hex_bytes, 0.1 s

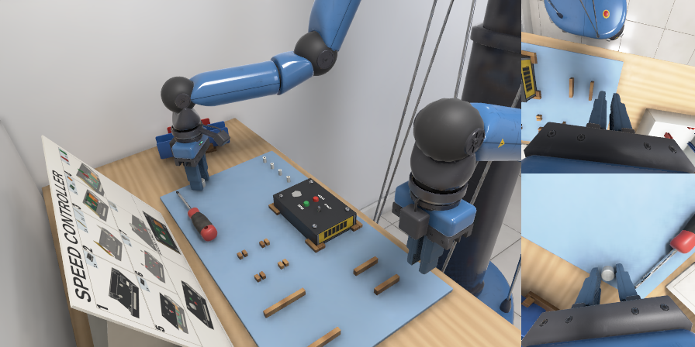R -203 542 763, 0 100 0, -25 0 -97, 30. L 198 471 410, 0 100 0, 51 0 -86, 12. Camera 566, -6 57 82, 99 10 0

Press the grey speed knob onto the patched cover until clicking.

800800800800800800F83800800800800800800DF7
